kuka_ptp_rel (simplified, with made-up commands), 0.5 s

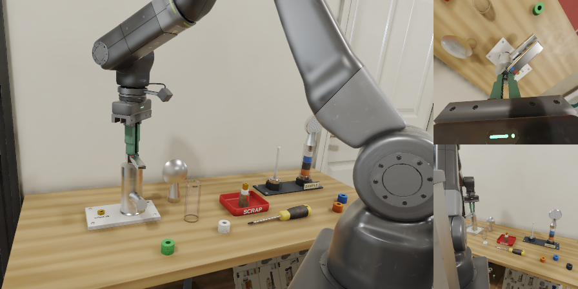R joints -3 45 73 -1 61 167, 640 -45 183, 0 0 -100, -29 96 0, 10. Torso joints 502. Base. Camera 91 495 415, 48 -84 -26, -85 -51 8

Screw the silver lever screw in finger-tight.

PTP_REL {A1 0.10, A2 -0.09, A3 0.11, A4 0.28, A5 0.01, A6 -0.40}
GRIP(24.8)
